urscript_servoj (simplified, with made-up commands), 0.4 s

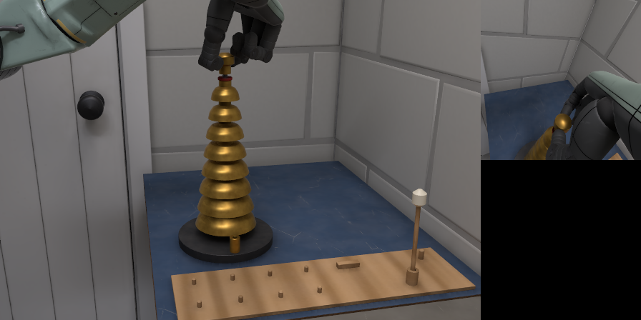R joints 17 24 101 43 -110 -31, 596 -3 283, -20 24 -95, 77 64 0, 11, tips 23 34 128, 24 76 130, 8 52 87, -13 49 78. Torso joints 837. Base. Camera 411 -748 400, 26 91 -32, 96 -27 0
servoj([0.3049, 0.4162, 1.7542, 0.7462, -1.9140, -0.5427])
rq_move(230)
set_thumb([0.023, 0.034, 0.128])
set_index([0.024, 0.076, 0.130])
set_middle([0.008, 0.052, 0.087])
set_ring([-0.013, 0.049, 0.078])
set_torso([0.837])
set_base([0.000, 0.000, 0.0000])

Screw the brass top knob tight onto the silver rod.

servoj([0.2504, 0.2272, 2.0503, 0.4451, -1.6923, -0.0378])
rq_move(255)
set_thumb([0.024, 0.044, 0.125])
set_index([0.026, 0.066, 0.126])
set_middle([0.008, 0.052, 0.081])
set_ring([-0.013, 0.049, 0.073])
set_base([0.000, 0.000, 0.0001])
